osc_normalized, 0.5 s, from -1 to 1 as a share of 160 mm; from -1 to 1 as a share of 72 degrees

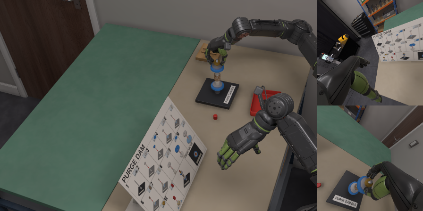R 396 -560 200, -1 0 -100, 76 -65 -1, 32, tips 14 23 124, 24 70 125, 6 71 125, -10 40 62, -22 40 56. L 524 75 365, 0 0 -100, -100 0 0, 96, tips 15 12 123, 21 -106 124, 4 -106 125, -13 -107 122, -28 -104 102. Base. Camera 838 887 1459, -8 -71 -70, -97 21 -10

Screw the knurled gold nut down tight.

[0.000, 0.000, -0.002, -0.003, -0.002, 0.768, 0.36, 0.007, 0.002, 0.000, 0.000, 0.000, 0.000, -0.002, -0.010, 0.007, 0.001, 0.001, 0.009, -0.001, 0.000, 0.010, 0.003, -0.001, -0.001, 0.000, 0.000, 0.000, -1.00, 0.000, 0.000, 0.000, 0.000, 0.000, 0.000, 0.000, 0.000, 0.000, 0.000, 0.000, 0.000, 0.000, 0.000, 0.000, 0.000, 0.000, 0.000]
